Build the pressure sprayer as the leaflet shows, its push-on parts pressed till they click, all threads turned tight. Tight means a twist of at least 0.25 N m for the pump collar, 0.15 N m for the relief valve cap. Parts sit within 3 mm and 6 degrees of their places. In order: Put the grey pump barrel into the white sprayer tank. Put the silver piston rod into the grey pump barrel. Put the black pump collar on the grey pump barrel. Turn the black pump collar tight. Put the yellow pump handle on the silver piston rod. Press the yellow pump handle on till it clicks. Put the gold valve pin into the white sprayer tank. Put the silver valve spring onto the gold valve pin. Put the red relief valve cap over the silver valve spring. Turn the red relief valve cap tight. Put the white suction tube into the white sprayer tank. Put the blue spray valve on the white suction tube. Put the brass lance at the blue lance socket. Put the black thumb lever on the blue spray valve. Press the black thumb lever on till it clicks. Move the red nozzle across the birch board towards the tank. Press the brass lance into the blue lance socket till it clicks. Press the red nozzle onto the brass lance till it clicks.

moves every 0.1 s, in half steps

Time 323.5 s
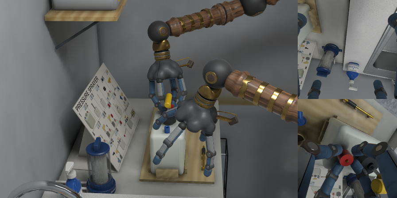C526 R514710664513595470459478411031t500473678i525500678m501523678r472502679e600630729 L520696570467593515566534433195t500610679i610500679m500390679r390500679e633646509

Rt500499501i501500501m499501501r501498500
R501500501500502500500t500504501i496500501m499497501r505498500
hold
R503498500500504500500t500506500i494500500m500495500r506499500
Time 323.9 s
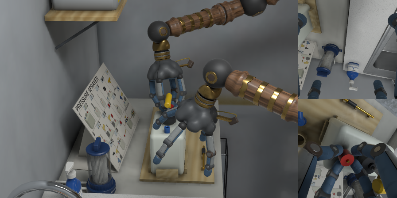C526 R514710664512595470458478412028t500474680i523500679m500522679r475501680e600630728 L520696570467593515566534433195t500610679i610500679m500390679r390500679e633646509

R506498500500508500500t500500499i494500500m500494500r501499500
R506498500500524500500i498500499
R506500500500546500500t500506497i494500497m500495497r507499497e526522525
R508500500499564501500t500512496i490501494m500491494r513500494e543548522
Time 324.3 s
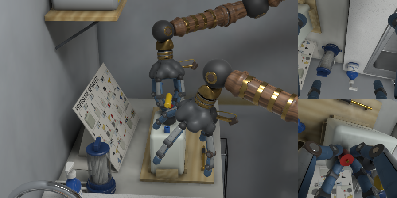C526 R514710664507595469442478421026t500474679i521499679m500519680r475500680e603633732 L520696570467593515566534433195t500610679i610500679m500390679r390500679e633646509

R510500502499574501500t500514495i487501493m500488492r517499492
R511500500500580500500t500513494i485500492m499486492r518498491
R509498497501582501500m499484491
R506498497499566501500m498484491r517496491
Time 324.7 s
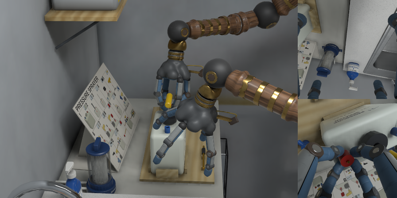C526 R514710664485595472406478473023t500477679i520501679m501520679r476503679e615646735 L520696570467593515566534433195t500610679i610500679m500390679r390500679e633645509

R504498499499534501500
hold
Rt500509496i488499494m498487493r514495493
Rt500508496i491499495m498489494r512495494
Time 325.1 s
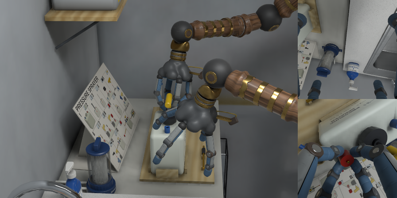C526 R514710664483595473404477481024t500477679i520501679m500520679r476502679e617649734 L520696570467593515566534433195t500610679i610500679m500390679r390500679e633645509

Rt500504498i495500498m499494497r507498497
R506498500500498500500t500501500i499500500m500499500r501500500
R504498502500490500500t500499500i501500500m500501500r500501500
R503498500499480501500i501500500m500501500r499500500
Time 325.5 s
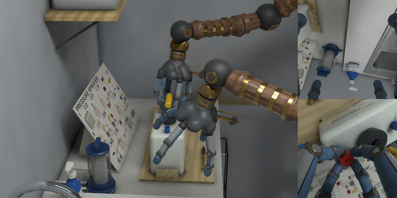C526 R514710664484595472406478476027t500475680i521501679m500522680r475502680e617648734 L520696570467593515566534433195t500610679i610500679m500390679r390500679e633645509

R501500501497462500500t500498499i502500499m500502499r499500499
R500498503499438499500t500497499i503500499m501502499r498500499
R499498501500422500500t500496500i506499500m501505499r497499499
R497498500500416500500t500498500m501505499r497498499
